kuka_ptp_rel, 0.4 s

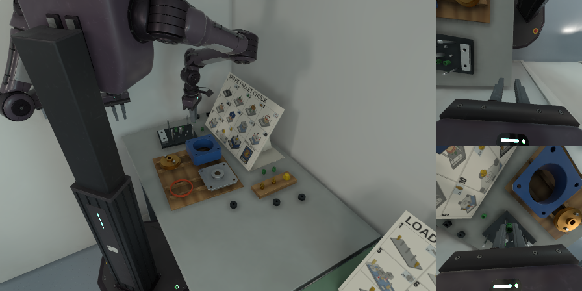R joints 61 29 -97 90 -68 -25 55, 400 -103 883, 0 -1 -100, -100 -5 0, 14. L joints -40 8 -10 129 0 -89 57, 248 183 922, 0 0 -100, -71 71 0, 23. Torso joints 900. Base. Camera -604 -623 1590, 73 29 -61, 36 -93 -2

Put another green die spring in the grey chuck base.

R: PTP_REL {A1 -0.18, A2 -11.99, A3 0.20, A4 -14.36, A5 0.61, A6 1.83, A7 -3.79}
R: GRIP(0.3)
L: PTP_REL {A1 -0.07, A2 0.12, A3 -0.09, A4 0.08, A5 0.02, A6 0.03, A7 0.12}
